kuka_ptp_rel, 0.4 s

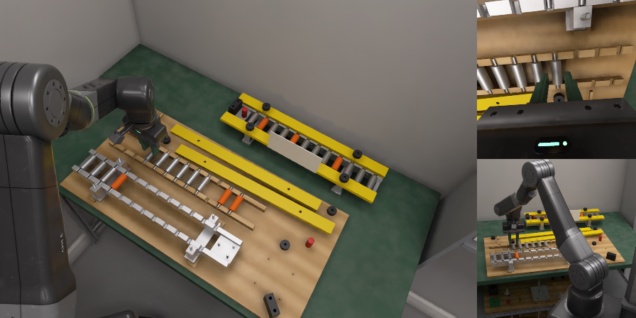R joints 18 51 76 0 53 30, 577 -234 54, 0 0 -100, 74 67 0, 26. Torso joints 445. Base. Camera -32 -258 905, 51 -21 -84, -28 -96 6

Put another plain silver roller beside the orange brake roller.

PTP_REL {A1 0.03, A2 1.90, A3 0.29, A4 0.00, A5 -2.20, A6 -0.03}
